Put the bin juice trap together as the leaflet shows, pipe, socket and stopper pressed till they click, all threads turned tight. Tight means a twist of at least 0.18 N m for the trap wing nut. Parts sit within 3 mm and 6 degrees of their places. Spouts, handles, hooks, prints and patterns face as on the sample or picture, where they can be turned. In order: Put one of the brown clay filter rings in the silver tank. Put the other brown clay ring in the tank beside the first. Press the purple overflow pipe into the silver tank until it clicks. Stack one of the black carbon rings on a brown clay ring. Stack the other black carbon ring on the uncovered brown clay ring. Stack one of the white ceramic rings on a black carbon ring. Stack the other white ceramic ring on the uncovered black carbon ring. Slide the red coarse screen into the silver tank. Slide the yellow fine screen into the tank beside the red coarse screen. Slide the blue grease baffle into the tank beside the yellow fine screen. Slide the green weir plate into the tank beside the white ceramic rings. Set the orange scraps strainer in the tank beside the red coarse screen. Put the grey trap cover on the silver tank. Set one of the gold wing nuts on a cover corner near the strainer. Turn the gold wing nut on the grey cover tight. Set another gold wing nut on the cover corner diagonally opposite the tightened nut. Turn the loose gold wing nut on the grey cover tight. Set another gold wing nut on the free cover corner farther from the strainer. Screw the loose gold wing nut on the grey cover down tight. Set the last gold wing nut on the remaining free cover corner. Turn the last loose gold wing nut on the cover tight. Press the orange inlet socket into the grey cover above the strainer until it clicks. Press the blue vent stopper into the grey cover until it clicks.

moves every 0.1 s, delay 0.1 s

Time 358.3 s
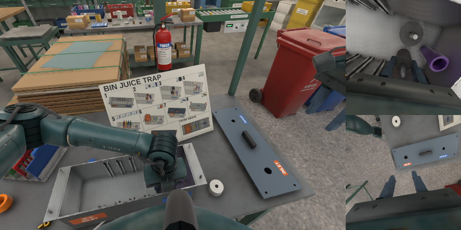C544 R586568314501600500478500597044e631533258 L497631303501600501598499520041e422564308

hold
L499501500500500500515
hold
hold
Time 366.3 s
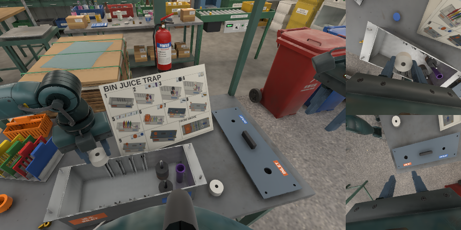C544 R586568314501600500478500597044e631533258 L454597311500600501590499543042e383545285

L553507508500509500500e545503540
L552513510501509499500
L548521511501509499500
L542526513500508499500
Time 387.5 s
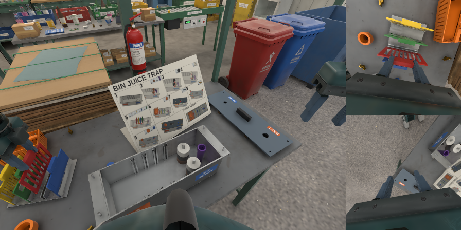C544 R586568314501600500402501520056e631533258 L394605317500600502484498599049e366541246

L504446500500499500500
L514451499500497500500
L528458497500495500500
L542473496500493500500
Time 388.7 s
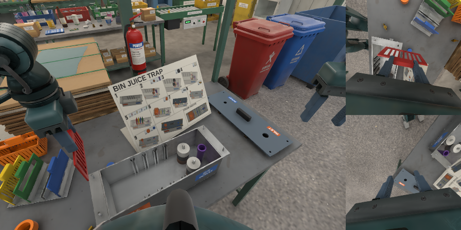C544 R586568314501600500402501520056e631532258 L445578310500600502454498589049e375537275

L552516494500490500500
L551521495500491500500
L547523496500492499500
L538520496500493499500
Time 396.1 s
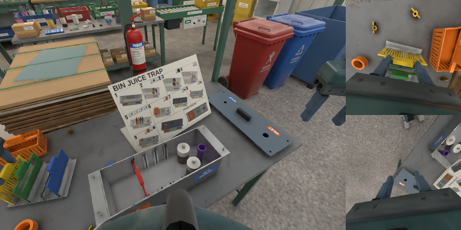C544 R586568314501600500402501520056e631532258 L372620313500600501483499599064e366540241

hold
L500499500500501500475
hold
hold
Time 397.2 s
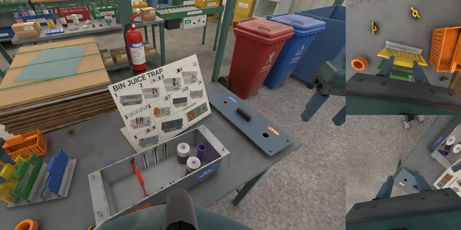C544 R586568314501600500402501520056e631532258 L372620313500600501484499599049e366540241

L501455500
L500448500
L500446500
L501446500500499500500e499502499
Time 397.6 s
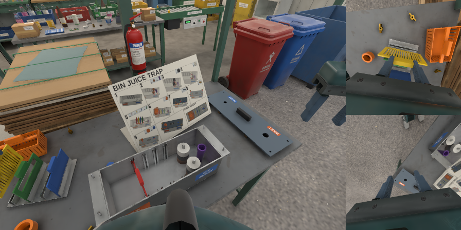C544 R586568314501600500402501520056e631532258 L372602313500600501484499599049e366538237

L509448501500498500500
L519452501500498500500
L533464501500496500500
L544477501500494500500
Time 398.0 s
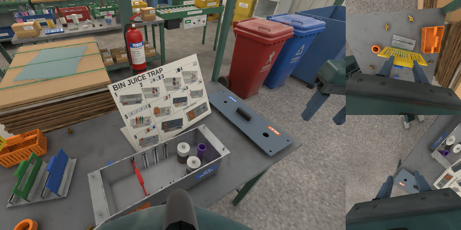C544 R586567314501600500402501520056e631532258 L376579313500600501482498598049e366538238

L551489501500493500500
L554497501500493500500
L556500500500493499500e502498524
L555500500499493499500e505496528
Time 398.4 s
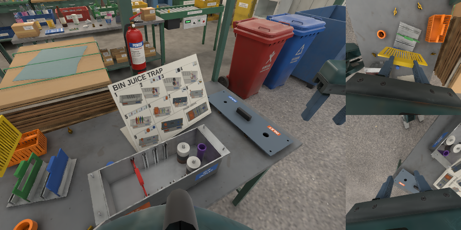C544 R586567314501600500402501520056e631532258 L398572313499600502472498596049e366538246

Re500497498 L555500501500493499500e506495533
L555501501500492500500e509496537
L555500501500492500500e512497541
L555500501500493499500e516496543
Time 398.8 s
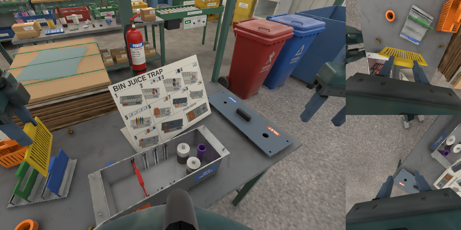C544 R586568314501600500402501520056e631532257 L422573312499600502462498593049e369537260

L555502501500493499500e520494544
L554505500500492500500
L553510500500492500500
L553514501500493499500
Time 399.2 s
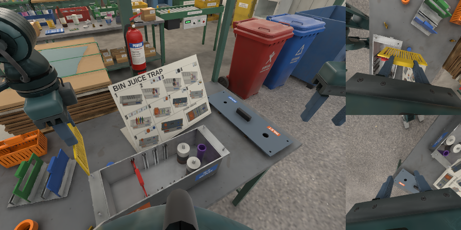C544 R586568314501600500402501520056e631532257 L446574312499600501452498588049e378535280

L551518501500493499500
L550523501501493499500
L548525500501494500500
L546525500500494500500
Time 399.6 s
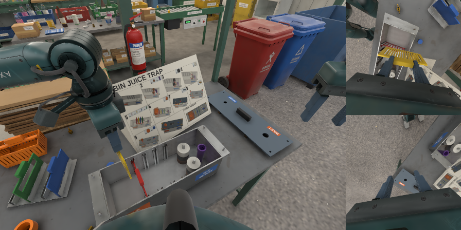C544 R586568314501600500402501520056e631532257 L468582311500600501443499582049e394537297

L538520501500495499500
L527515501500496499500
L514508500
hold
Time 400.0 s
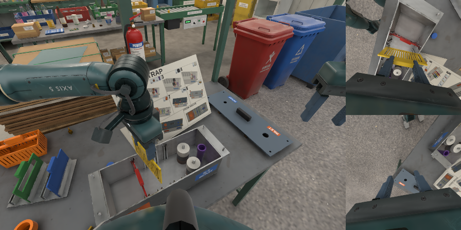C544 R586568314501600500402501520056e631532257 L485591311500600501437499578049e409541307

hold
hold
hold
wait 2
L500504500
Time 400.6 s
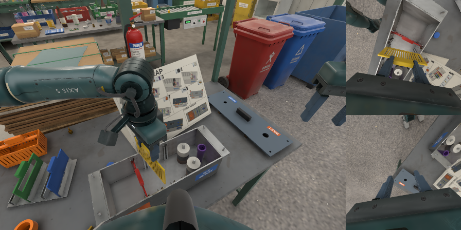C544 R586568314501600500402501520056e631532257 L486592311500600501437499578049e410542308

L499509499500502500500
L499508499500508500500e498500499
Re500500500 L500504500501514500500
L501503500500514500500
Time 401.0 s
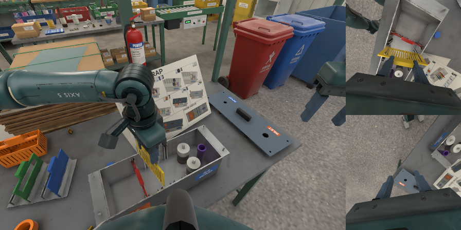C544 R586568314501600500402501520056e631532257 L486595311500600501441499581049e409543307

L500506500500511500500
L500509501500506500500
L499516500
L500528500
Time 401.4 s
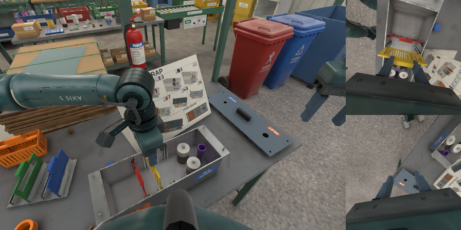C544 R586568314501600500402501520056e631532257 L486597311500600501455499589049e410544307

L500539500
L500540500e501518498
L500535500e503513499
L500525500e502510499
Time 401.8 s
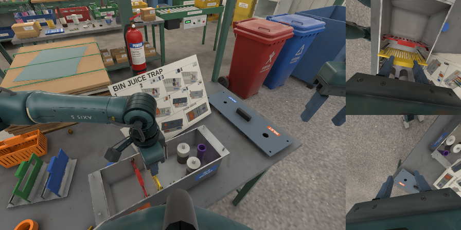C544 R586568314501600500402501520056e631532257 L486612311500600501455499589049e410551307

L500516500
L500508500
hold
hold
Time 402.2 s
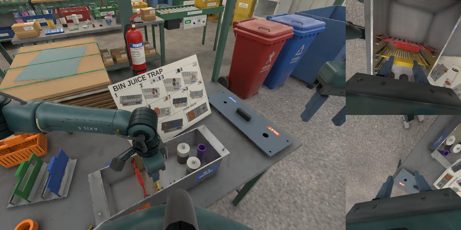C544 R586568314501600500402501520056e631532257 L486620311501600501455499589049e411555306

L500500500500500500511
hold
hold
hold
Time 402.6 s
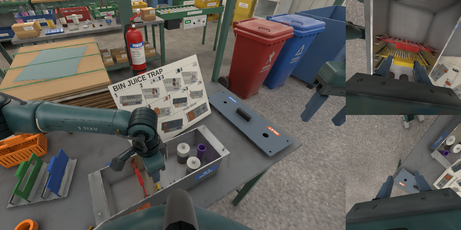C544 R586568314501600500402501520056e631532257 L486620311501600501455499589060e410555306

L500498500
L500485500
L499469500500500500504
L495458500
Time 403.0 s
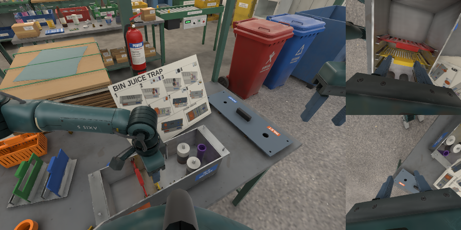C544 R586568314501600500402501520056e631532257 L486617311501600501455499589060e410554306

L488455501500501500500
L471470502500504500500
L453488503500506501500
L445498503500506500500
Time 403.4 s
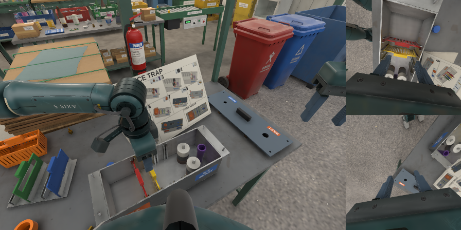C544 R586568314501600500402501520056e631532257 L482601311501600502456499590064e403545304

L445500504500506500500
L446500504500506501500
L446500503499506501500
L444501503499506500500
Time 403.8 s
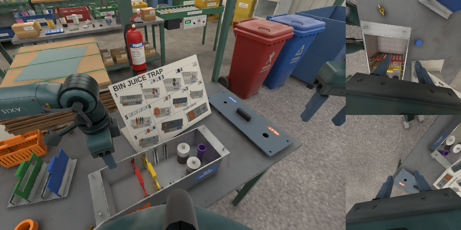C544 R586568314501600500402501520056e631532257 L456600314500600502466498594064e384544287

L444502504500506500500
L445503505500506501500
L446503504500506501500
L445505504500506500500
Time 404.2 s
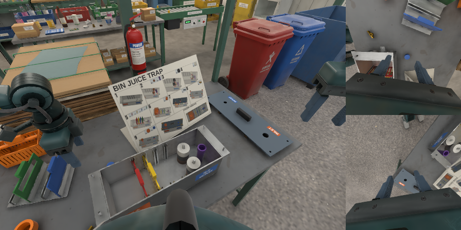C544 R586568314501600500402501520056e631532257 L432601316500600502474499597064e372543268

L447506504500506500500
L457505503500505501500
L469504502500504501500
L483503501
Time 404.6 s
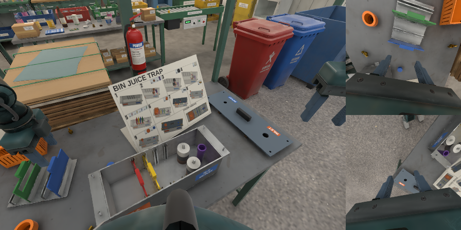C544 R586568314501600500402501520056e631532257 L410603318500600501482499598064e368541254

L495501501
hold
hold
hold
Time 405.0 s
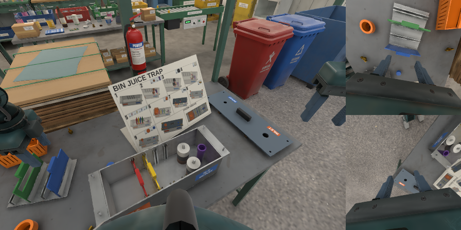C544 R586568314501600500402501520056e631532257 L405604319500600501484499599064e367541252

hold
hold
L500511500
L501523500
L501531499500500499500
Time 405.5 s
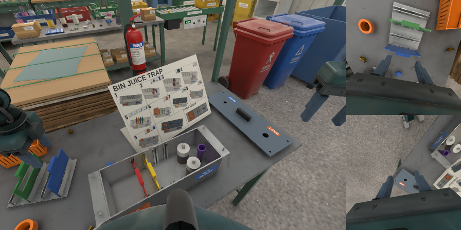C544 R586568314501600500402501520056e631532257 L405607319500600502484498599064e367541253

L501532499
L500525500
L500517500
L500508500
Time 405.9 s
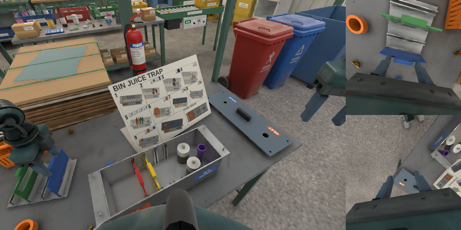C544 R586568314501600500402501520056e631532257 L406619319501600501484499599064e368544255

L500502500
hold
L500500500500500500475
hold
hold
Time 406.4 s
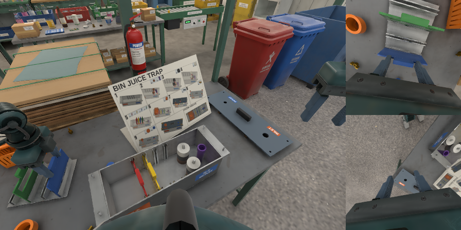C544 R586568314501600500402501520056e631532257 L406620319501600502484499599061e368544255

hold
hold
hold
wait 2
L500485500
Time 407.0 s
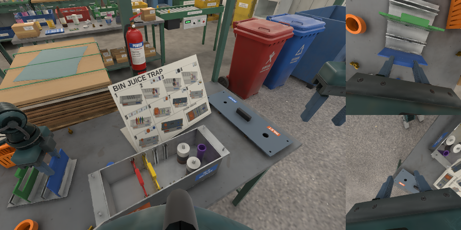C544 R586568314501600500402501520056e631532257 L406620319501600501484499599049e368544255

L500468500
L500454500
L500448499
L500445500
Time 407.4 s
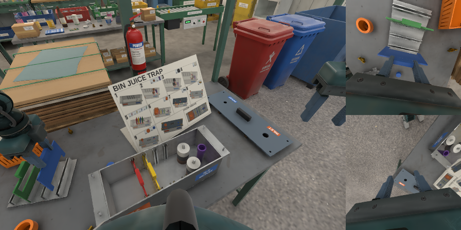C544 R586568314501600500402501520056e631532257 L406605318501600502484498599049e367542253

L501446500500499500500
Re499500500 L509448500500498500500e501491507
L519452500500497500500
L533464500500495500500
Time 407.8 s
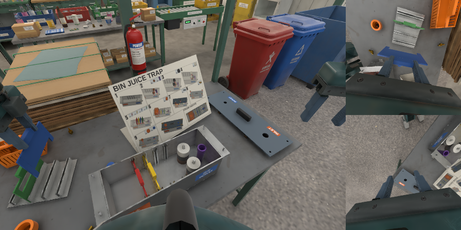C544 R586568314501600500402501520056e631532258 L408582318500600502482498598049e367539253

L545477500499493500500
L552488500500491500500
L555497500500491500500e516492539
L555500499500491500500e519491540
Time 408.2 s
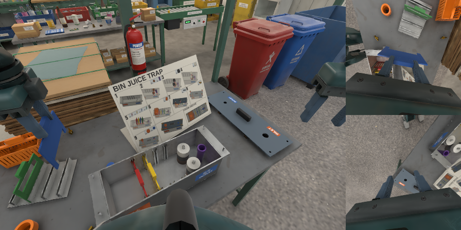C544 R586568314501600500402501520056e631532257 L428573317500600502471498596049e371537266

L555500499500491500500e523491541
L556501499500490499500
L555502500500490499500
L554506500500491499500
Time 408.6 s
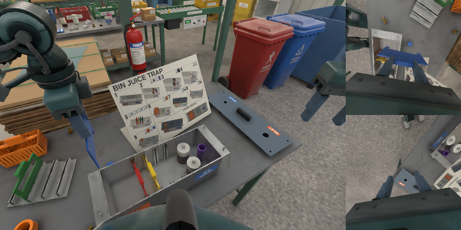C544 R586567314501600500402501520056e631532258 L452573316500600502458498591049e381532284

L553511500500491500500
L552516500500491500500
L550521499500492499500
L547527499501492499500
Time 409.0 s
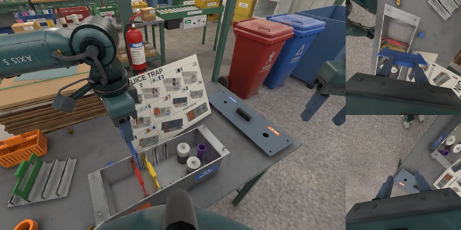C544 R586567314501600500402501520056e631532258 L475578316499600501446499584049e398532300

L544529500501492500500e540508522
L536524500500494500500
L526518500500496499500
L513510500
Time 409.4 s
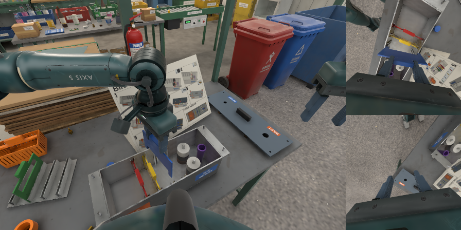C544 R586568314501600500402501520056e631532257 L493590315500600501438499579049e415536310

hold
hold
hold
hold
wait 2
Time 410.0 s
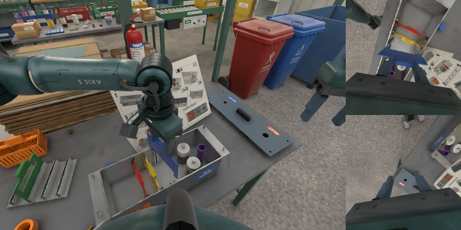C544 R586568314501600500402501520056e631532257 L495591315501600502438499578049e418537311

L501505501
L501509502
L501508501500506500500
L500504501501513500500
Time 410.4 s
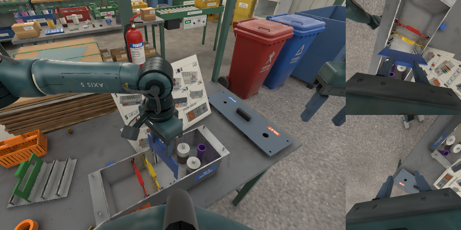C544 R586568314501600500402501520056e631532258 L495594315500600502438499578049e419538311

L500503500501514500500
L500505500500511500500
L500510500499506500500
L500516500500502500500
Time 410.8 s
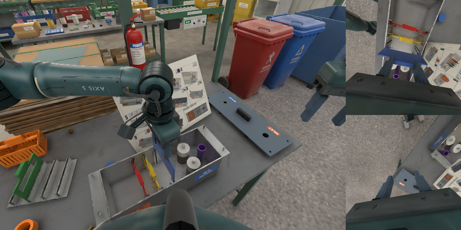C544 R586568314501600500402501520056e631532258 L495596316501600502454498589049e419539311

L500528500
L500538500
L500540500
L500536500
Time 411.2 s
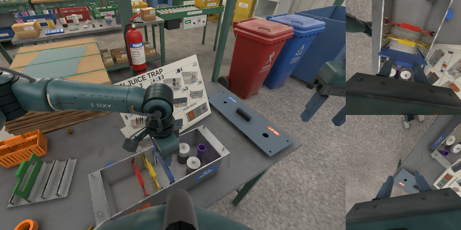C544 R586568314501600500402501520056e631532257 L495609316501600502455498589049e419545311

L500526500
L500516500
L500508500
hold
